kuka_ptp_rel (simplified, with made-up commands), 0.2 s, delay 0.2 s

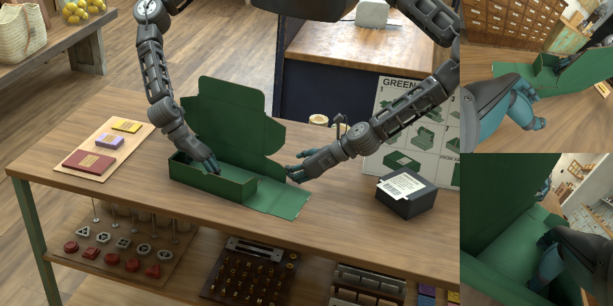R joints 57 28 -95 70 -69 41 107, 493 -54 854, -1 4 -100, -6 100 4, 96, tips 12 -13 122, 21 100 125, 4 99 124, -12 102 122. L joints 24 69 -76 105 134 -14 -9, 344 179 898, -30 -80 -52, -93 14 33, 40, tips 15 -18 125, 20 -72 125, 4 -75 125, -12 -75 122. Torso joints 510. Base. Camera 1488 665 1776, -70 -44 -57, -53 85 1

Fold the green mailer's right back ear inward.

R: PTP_REL {A1 -0.12, A2 -0.09, A3 0.04, A4 -0.21, A5 0.05, A6 -0.01, A7 -0.17}
R: GRIP(78.2)
R: SET_thumb({thumb_x 0.1, thumb_y 7.2, thumb_z 1.4})
R: SET_index({index_x 0.0, index_y -4.0, index_z 1.6})
R: SET_middle({middle_x 0.1, middle_y -1.9, middle_z 1.1})
L: PTP_REL {A1 -1.31, A2 -4.05, A3 3.12, A4 -4.06, A5 2.86, A6 -2.16, A7 -2.35}
L: GRIP(43.9)
SET_torso({t1 1.0})
